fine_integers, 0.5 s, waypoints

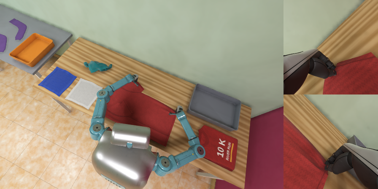R 613 -244 18, 0 0 -100, 100 2 0, 0, tips 15 38 125, 22 50 126, 4 47 124. L 727 261 19, 0 0 -100, -100 -2 0, 0, tips 15 -40 125, 22 -52 126, 4 -50 126. Base. Camera 18 -45 1296, 43 13 -90, 43 -90 8
61347,-24441,1752,21971,22436,44,0,1546,3849,12475,2176,5011,12560,373,4689,12383,72666,26143,1887,22455,-21937,49,0,1483,-3984,12509,2181,-5204,12596,429,-4987,12625,0,0,0

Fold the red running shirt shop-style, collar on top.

60789,-24466,3552,21800,22279,339,0,1870,6924,11015,1846,2904,11589,498,4022,12023,71365,26141,6288,22637,-22111,427,45,1891,-7149,10955,1900,-3173,11593,502,-3773,11959,-22,-1,-1
